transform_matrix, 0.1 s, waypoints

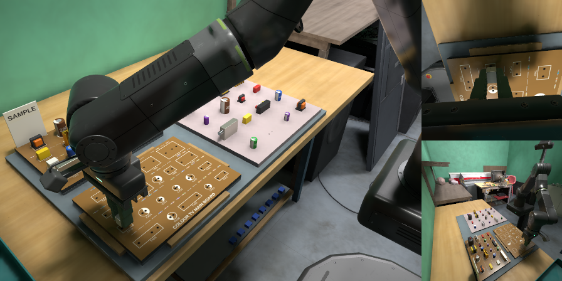R 483 469 819, -1 0 -100, 100 -2 -1, 15. Camera 112 680 1291, 50 -62 -60, -77 -64 1
matrix: 0.017 1.000 -0.006 0.483 1.000 -0.017 -0.002 0.469 -0.002 -0.006 -1.000 0.819; gripper: 0.015

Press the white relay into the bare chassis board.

matrix: 0.030 1.000 -0.004 0.482 1.000 -0.030 0.002 0.467 0.002 -0.004 -1.000 0.813; gripper: 0.000
